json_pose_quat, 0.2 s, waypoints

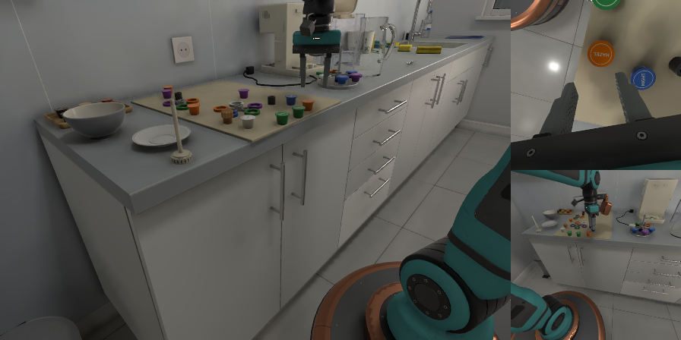R 464 -190 925, 0 -2 -100, 90 43 -1, 45. Camera 109 511 1085, 55 -69 -47, -79 -61 -3
{"arm": {"position": [0.464, -0.190, 0.925], "rotation": [0.004, 0.536, 0.844, -0.006], "gripper": 0.045}}

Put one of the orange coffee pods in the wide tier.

{"arm": {"position": [0.465, -0.162, 0.915], "rotation": [0.003, 0.536, 0.844, -0.002]}}
